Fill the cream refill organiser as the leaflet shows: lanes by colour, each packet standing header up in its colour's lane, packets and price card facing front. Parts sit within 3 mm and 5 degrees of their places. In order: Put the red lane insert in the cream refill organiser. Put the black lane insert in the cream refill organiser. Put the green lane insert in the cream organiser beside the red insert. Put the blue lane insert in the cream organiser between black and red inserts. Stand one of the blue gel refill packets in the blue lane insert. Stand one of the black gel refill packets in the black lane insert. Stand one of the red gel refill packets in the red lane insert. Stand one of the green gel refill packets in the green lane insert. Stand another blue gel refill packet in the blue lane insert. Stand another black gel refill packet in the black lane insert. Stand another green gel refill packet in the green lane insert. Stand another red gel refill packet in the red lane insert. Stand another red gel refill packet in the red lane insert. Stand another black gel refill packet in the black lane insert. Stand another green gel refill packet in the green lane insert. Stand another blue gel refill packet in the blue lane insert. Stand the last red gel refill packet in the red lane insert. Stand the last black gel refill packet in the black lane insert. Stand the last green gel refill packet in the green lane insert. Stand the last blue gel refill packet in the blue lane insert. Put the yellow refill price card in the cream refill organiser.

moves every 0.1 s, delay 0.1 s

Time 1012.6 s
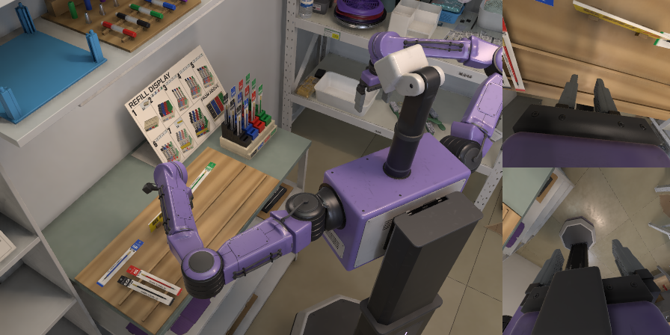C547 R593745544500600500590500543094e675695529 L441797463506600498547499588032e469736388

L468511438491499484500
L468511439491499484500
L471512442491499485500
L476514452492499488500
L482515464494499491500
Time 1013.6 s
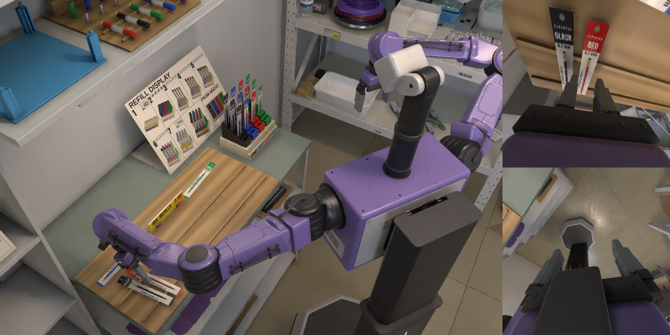C547 R593745545500600500590500543094e675695529 L422807427538591481544500590032e467736390

L500500500
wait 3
L500501500
L500502500
L500505500
L500508499
L500510499
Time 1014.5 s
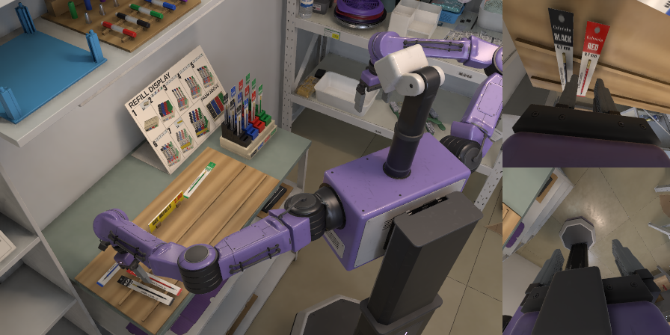C547 R593745545500600500590500543094e675695529 L422808427538591481544500590032e467736391

L500510500
L500508500
L500506500
hold
hold
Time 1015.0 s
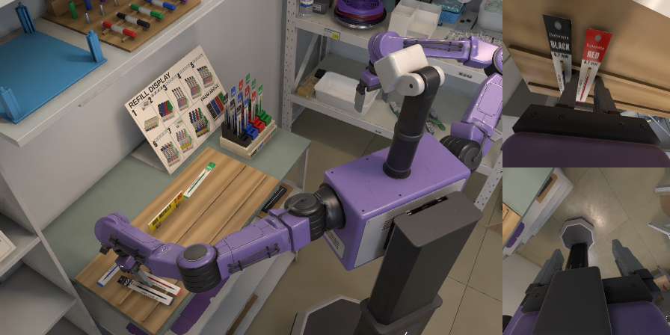C547 R592745545500600500590500543094e675695529 L422812427538591481544500590032e467737392

hold
L500500500500500500483
hold
hold
hold
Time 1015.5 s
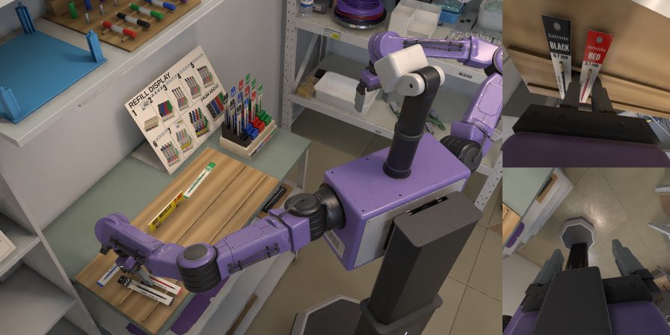C547 R593745545500600500590500543094e675695529 L422812427538591481544500590024e466737392

L500497500
L500493500
L500489500
L500486500
L500485500
L500486500
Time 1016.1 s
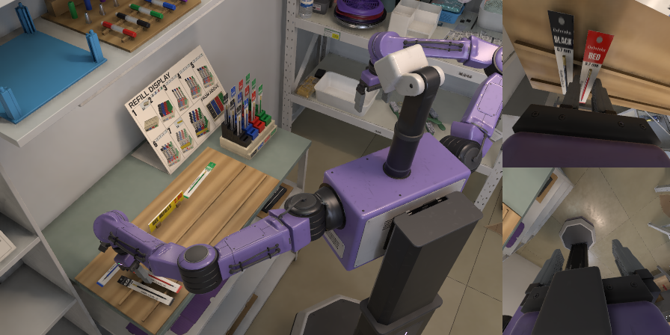C547 R593745545500600500590500543094e675695529 L422808427538591481544500590024e467736391

L501490500
hold
L500498500
hold
hold
hold
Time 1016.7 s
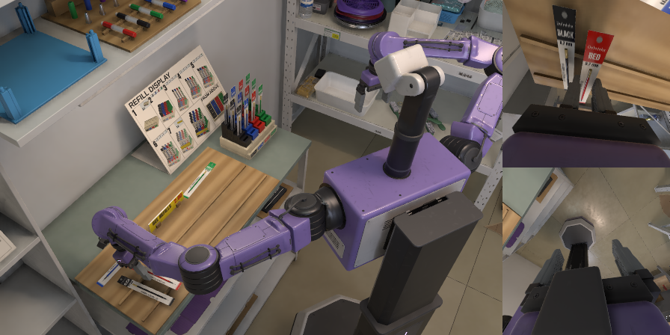C547 R592745545500600500590500543094e675695529 L422805427538591481544500590024e467736390

L504498505501500501500
L508496513502500503500
L515492525503501506500e506495492
L521488536505501509500
L527484548507501512500
L531482555508501514500
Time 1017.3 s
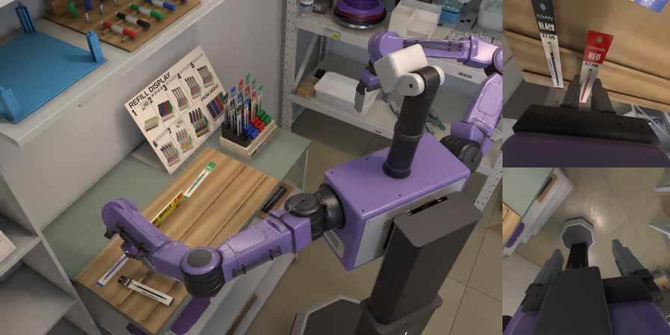C547 R592745544500600500590500543094e675695529 L427802435531594484545500589024e469734387

L533481559508501514500
L534480559508501514500
L534480560509501514500
L533480560509501515500
L534480560508502515500
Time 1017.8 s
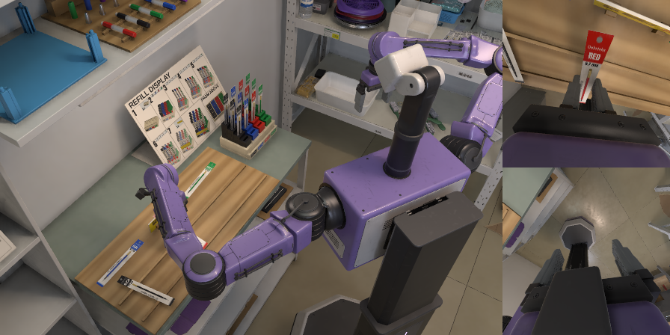C547 R593745545500600500590500543094e675695529 L442793462508600496546500589024e469736387

L534479559508502515500
L533479559508502515500
L533480560509501515500
L534481560509501515500
L534483560509502514500e484501558
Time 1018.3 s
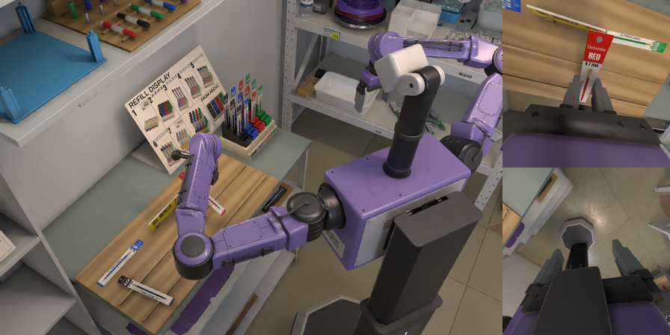C547 R593745544500600500590500543094e675695529 L457784490483598509548501588024e462737402

L534485560509502514500e488502563
L535489561509502515500
L536490562510501515500
L536491562510501515500
L536491562510502515500
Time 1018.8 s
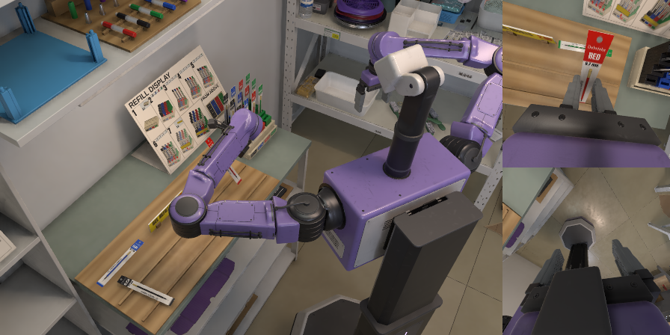C547 R592745545500600500590500543094e675695529 L474777519461589523550500587024e457736432

L535491561509502515500
L535491561509502515500
L535490561509502515500e534493565
L536490561510502515500
L535491561510502515500
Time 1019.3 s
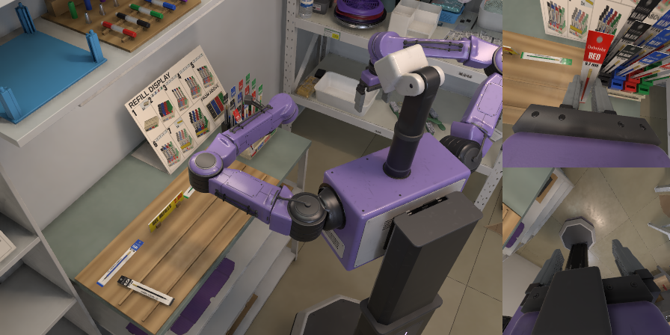C547 R593745545500600500590500543094e675695529 L491773548442573536552500585024e468732465

L531492559510502515500
L524493556509502515500
L513497548508502514500
L502500538507502512500
L493503525505501508500
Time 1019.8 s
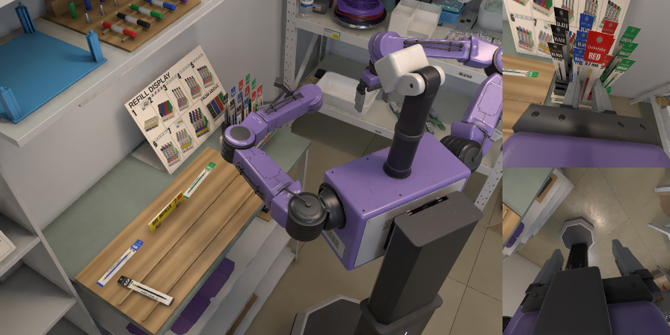C547 R593745545500600500590500543094e675695529 L505769575428552546554500584024e488731487

L489503514503501505500
L490502506
L494501502501500502500
hold
L499501500
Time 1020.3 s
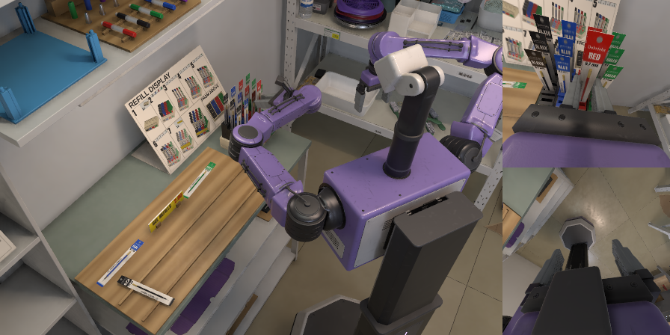C547 R592745545500600500590500543094e675695529 L502770582425543550555500583024e492734490

hold
hold
hold
L500501500
L500502500
L501504500
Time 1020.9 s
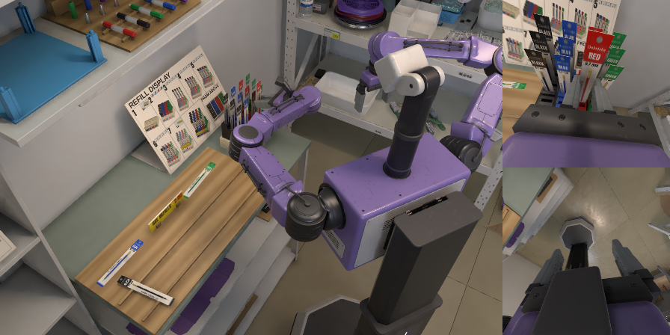C547 R593745545500600500590500543094e675695529 L502771582424542549555500584024e492734490

L501506499
L501507499
L501508500
L500506500
L500505500
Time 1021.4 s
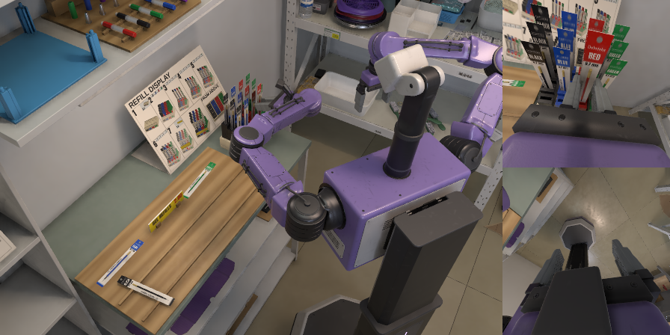C547 R593745545500600500590500543094e675695529 L502774582424542549555500584024e492735490

hold
hold
hold
L500502500
L500505500
L499510500
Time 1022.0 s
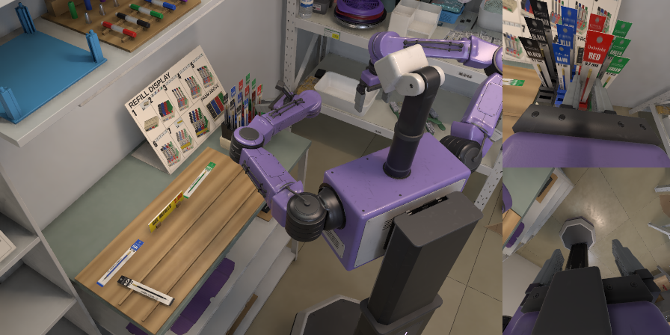C547 R593745545500600500590500543094e675695529 L502775582424542549555500584024e493736490

L499515501
L499520501
L500523500
L500522499
L500518499
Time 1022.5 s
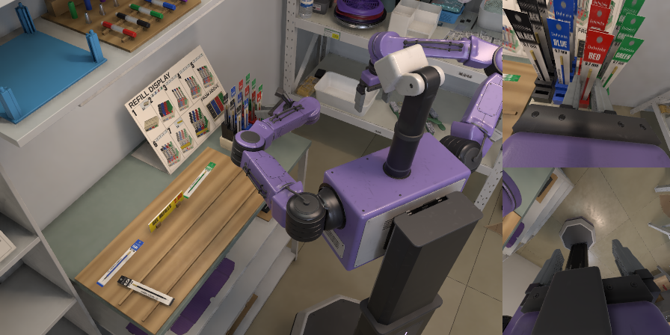C547 R593745545500600500590500543094e675695529 L502784582424542549555500584024e493740491

L500512500
L500507500500500500510
L500503500500501500508
hold
hold
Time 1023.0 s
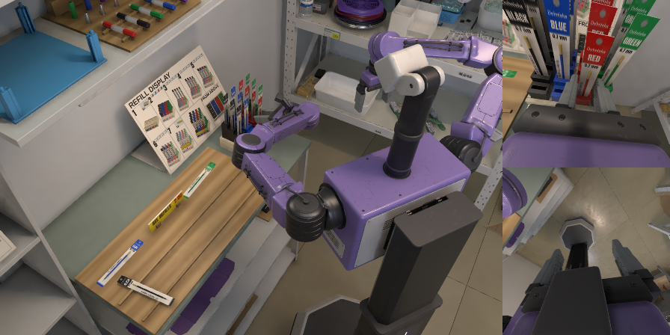C547 R593745545500600500590500543094e675695529 L502788582424542550555500583032e494743491

hold
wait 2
L503499498
L506498495
L510498490499499499500
L510498483499499498500
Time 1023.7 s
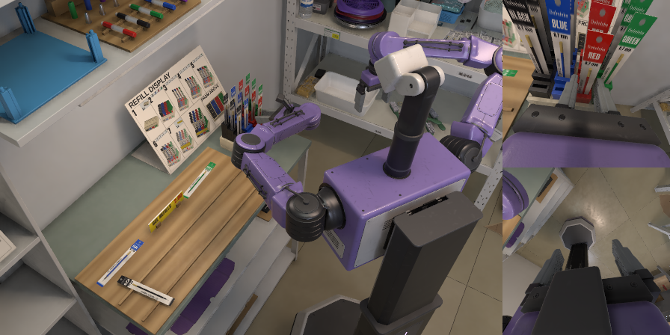C547 R593745545500600500590500543094e675695529 L503788581425542550555500583032e494743491

L505498473497499496500
L496499463496499493500e472493482
L484501453494499489500e461497471
L473503446492498487500
L465504442491498486500
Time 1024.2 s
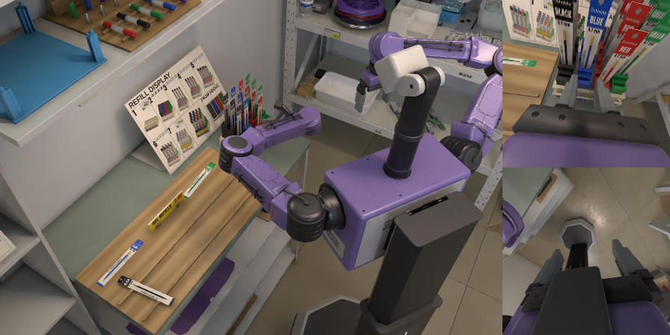C547 R593745545500600500590500543094e675695529 L502787566429553546555499584032e485740485

L464506440490498485500
L464505439490498484500
L464504439490497484500
L463504439490497485500
L464503439491498485500
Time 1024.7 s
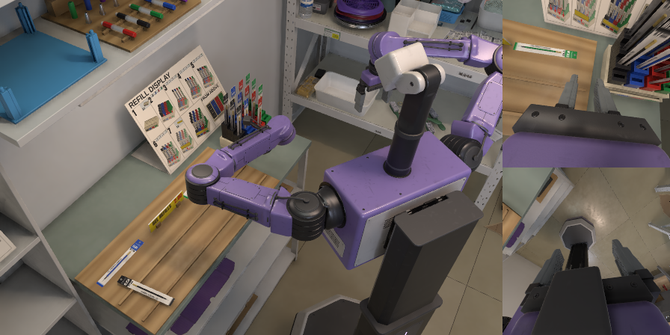C547 R593745545500600500590500543094e675694529 L486789538444575535552499585032e464740458

L464503439490498485500
L464503438490498484500e492499423
L465504438490498484500
L465504438491498484500
L465504439491498485500
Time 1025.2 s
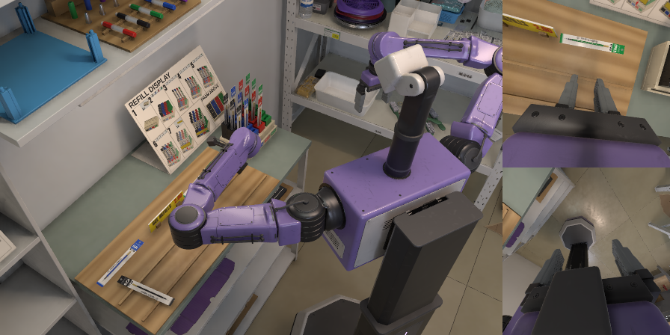C547 R593745545500600500590500543094e675695529 L469791509464591521550499587032e457740423

L465505439491498485500
L465507440491498485500
L465508440492498485500
L465509440492498485500
L465509439492498485500e521494467
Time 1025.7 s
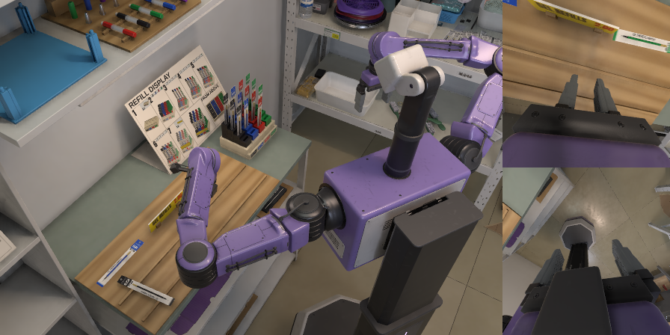C547 R593745545500600500590500543094e675695529 L453794481487599508547499588032e465737395

L466509439492498486500e517492475
L466508440492498486500
L466508441492498486500
L466508441492499485500
L466508440492499485500
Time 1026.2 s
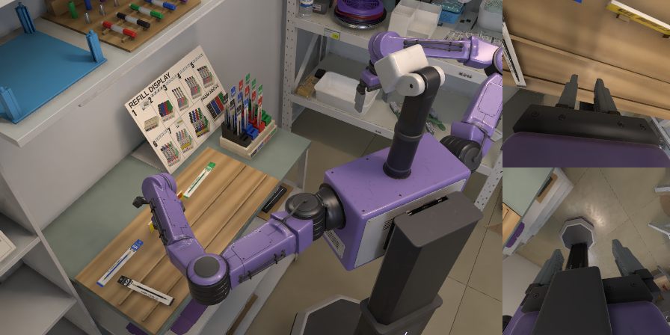C547 R593745545500600500590500543094e675695529 L436798452511599496545499590032e472735383

L466508440492499486500
L467509442493498487500
L469510447493499488500
L475512457494499490500
L481513468495499492500
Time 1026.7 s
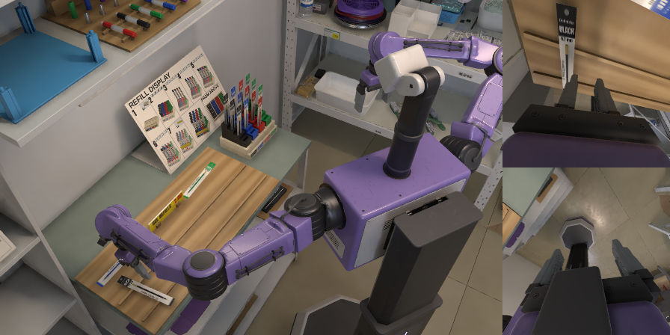C547 R593745544500600500590500543094e675695529 L421802426533593486543499590032e471733385

L488512481496500496500
L494509490
L498506497
L500502499499500500500
hold
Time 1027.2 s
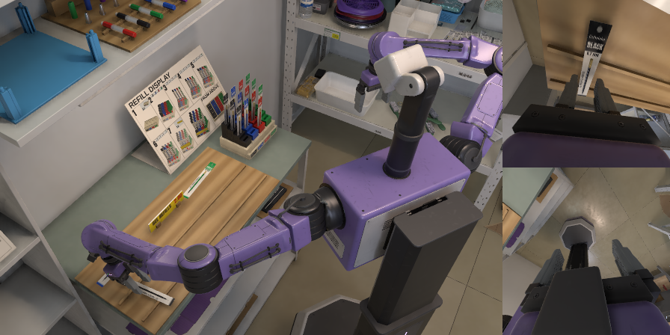C547 R593745545500600500590500543094e675695529 L417807418538591482542500591032e467735390

L500500500
hold
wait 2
L500501500
L500503500
L500505500
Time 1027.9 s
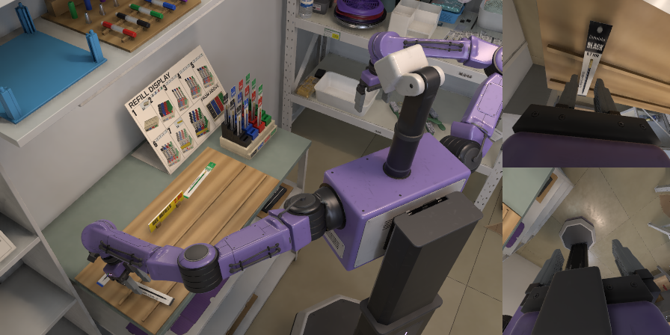C547 R593745545500600500590500543094e675695529 L417807418539590482542500591032e467735391

L500508501
L500509501
L500510500
L500508500
L500506500
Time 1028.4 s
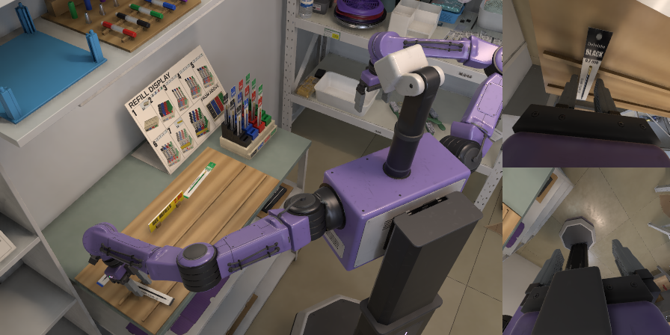C547 R593745545500600500590500543094e675695529 L417811419539590482542500591032e467736392

hold
hold
hold
L500500500500500500483
hold
hold
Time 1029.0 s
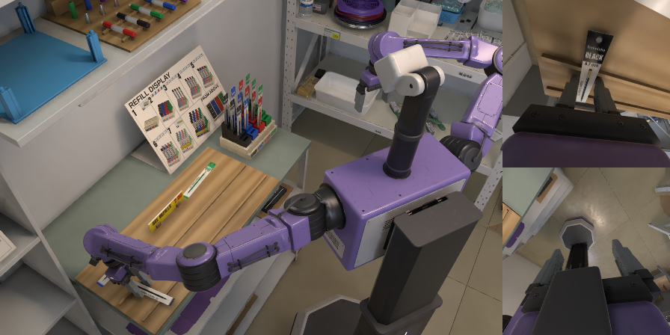C547 R593745545500600500590500543094e675695529 L417812419539590482542500591032e466736392

hold
L500498500
L500494500
L500489500
L500485500
L500484500
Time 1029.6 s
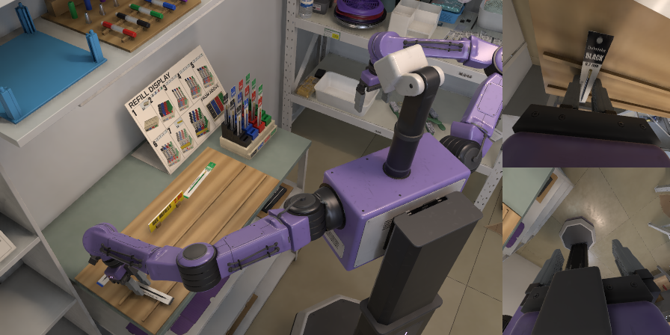C547 R592745545500600500590500543094e675695529 L417810419539590482542500591024e467736392

L501486500
L501490500
hold
hold
hold
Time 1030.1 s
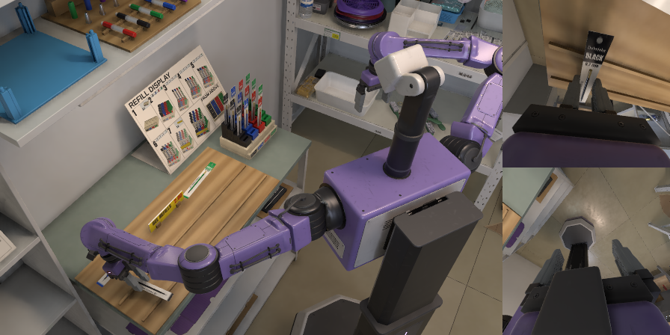C547 R593745545500600500590500543094e675695529 L417805419539590482542500591024e467735390

L503498505501500502500
L507495513502500504500e505494493
L514491525504501507500
L521487537506501510500
L527483548507501513500
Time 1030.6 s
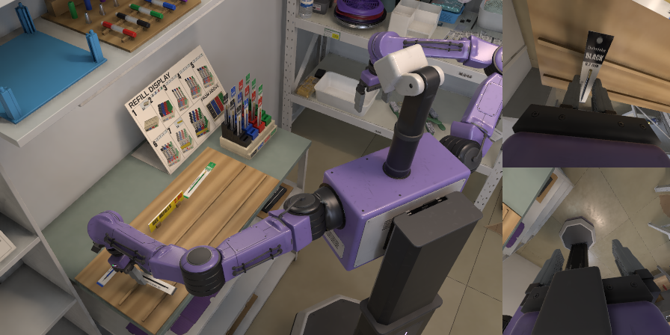C547 R592745544500600500590500543094e675695529 L420803425533593484543500590024e469733388

L531480555508501515500
L533479558508502515500
L533478559509502515500
L533478560509502515500
L533478560509502516500
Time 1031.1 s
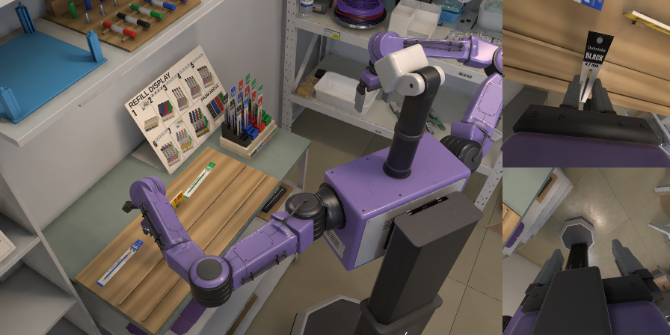C547 R593745545500600500590500543094e675695529 L434793451508600496545500589024e474734381

L533478560509502516500
L533478560509501516500
L533478560509502516500
L533479560509502516500
L534482560509502516500
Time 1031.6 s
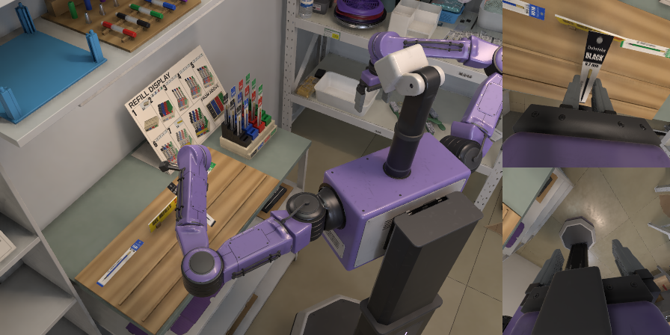C547 R593745544500600500590500543094e675695529 L450783479482598510548500588024e468736389

L534484561510502516500
L534487562510502516500
Re499500500 L535489562510502516500e483504565
L535490562510502516500
L536491562510502516500
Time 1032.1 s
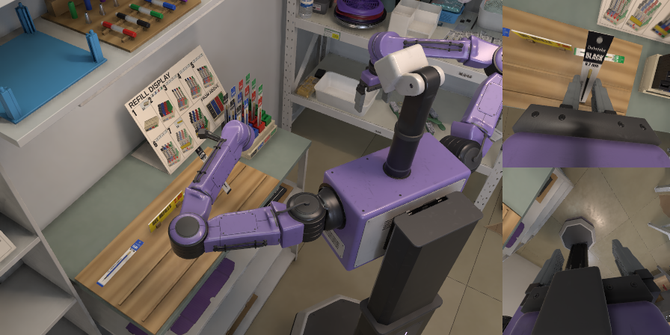C547 R593745544500600500590500543094e675695529 L466776508458587525550500586024e458736414

L536490562510502516500
L536490562510502516500
L536489562510502516500
L535490562510503517500
L531491560510503517500e528494562
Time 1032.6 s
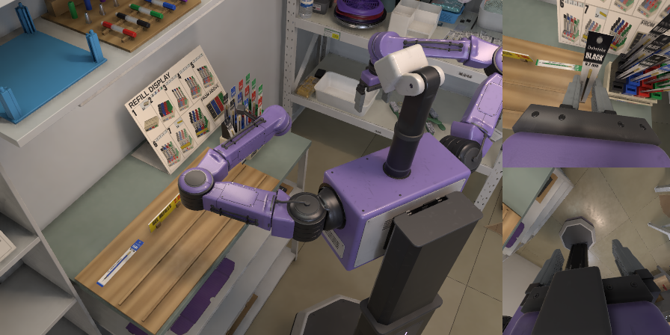C547 R593745545500600500590500543094e675695529 L483772537438569539553500585024e460735450

L524493556510503516500e530497553
L513496548509502514500e525503539
L502498539508502512500e518503525
L494503525506501508500e509505512
L490504514503501505500e502506503
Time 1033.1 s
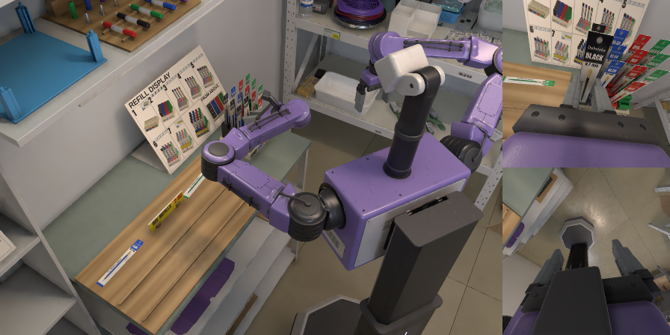C547 R593745545500600500590500543094e675695529 L492769560426547549555500583024e473734473

L491502506501500503500
L494502502
hold
hold
hold
